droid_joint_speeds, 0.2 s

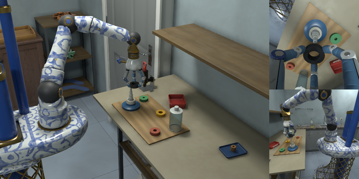R joints -55 39 -70 99 37 70 -30, 510 41 162, 0 -4 -100, 99 11 -1, 46, tips 0 -31 146, 26 15 146, -27 16 146. Torso joints 581. Base. Camera -144 -1365 982, 37 79 -48, 91 -42 0

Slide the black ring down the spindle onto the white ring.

[-0.31, -0.08, -0.08, 0.15, -0.04, -0.05, 0.17, 0.78, 0.000, 0.000, 0.000, 0.000, 0.000, 0.000, 0.000, 0.000, 0.000, -0.001, 0.000, 0.000, 0.00]
